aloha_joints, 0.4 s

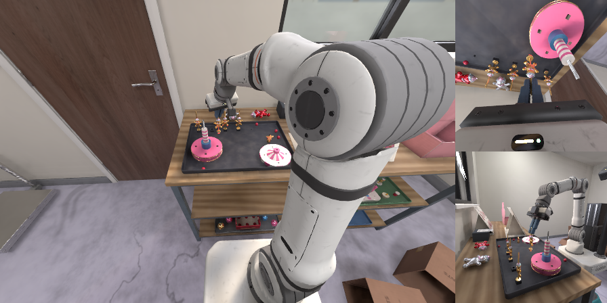R joints -17 6 102 4 44 -10, 581 167 168, 42 18 -89, -40 92 0, 4. Torso joints 334. Base. Camera 5 147 518, 71 -3 -71, -4 -100 0
[-0.288, 0.111, 1.782, 0.078, 0.772, -0.166, 0.03, 0.334, 0.000, 0.000, 0.000]

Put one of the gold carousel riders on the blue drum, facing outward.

[-0.440, -0.072, 2.006, -0.027, 0.734, 0.059, 0.00, 0.334, 0.000, 0.000, 0.000]
